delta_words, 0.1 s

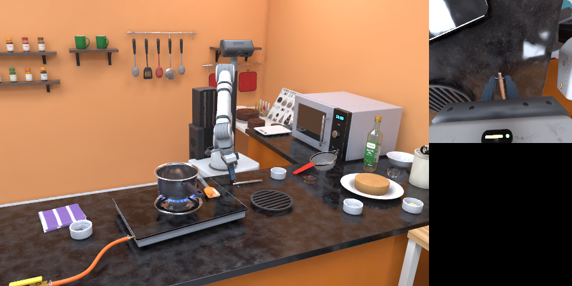R 95 689 1524, 22 97 6, -26 0 97, 22. Base. Camera 740, 1 33 94, 100 -2 0

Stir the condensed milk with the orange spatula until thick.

R left 5 up 13 away 1 tipaway 1 cw 9 tipright 1 B500500500
